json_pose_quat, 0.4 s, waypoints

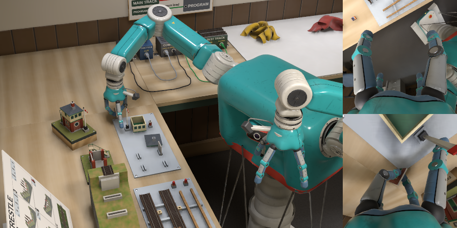R 374 -486 837, -3 -7 -100, 94 -33 0, 0, tips 0 -5 122, 87 0 116, 0 7 123, -87 0 116. L 412 325 1132, 0 0 -100, 0 -100 0, 126, tips 0 73 123, 73 0 123, 0 -73 123, -73 0 123. Base. Camera 1197 927 1919, -51 -66 -56, -80 60 1
{"right": {"position": [0.374, -0.486, 0.837], "rotation": [0.021, 0.816, 0.577, -0.033], "gripper": 0.000, "thumb": [0.000, -0.005, 0.122], "index": [0.087, 0.000, 0.116], "middle": [0.000, 0.007, 0.123], "ring": [-0.087, 0.000, 0.116]}, "left": {"position": [0.412, 0.325, 1.132], "rotation": [0.002, 1.000, 0.001, -0.001], "gripper": 0.126, "thumb": [0.000, 0.073, 0.123], "index": [0.073, 0.000, 0.123], "middle": [0.000, -0.073, 0.123], "ring": [-0.073, 0.000, 0.123]}, "base": [0.000, 0.000, 0.000]}

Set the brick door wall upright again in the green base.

{"right": {"position": [0.378, -0.476, 0.833], "rotation": [0.020, 0.816, 0.576, -0.033], "thumb": [0.000, 0.000, 0.119], "index": [0.088, 0.000, 0.116], "middle": [0.000, -0.001, 0.119]}}
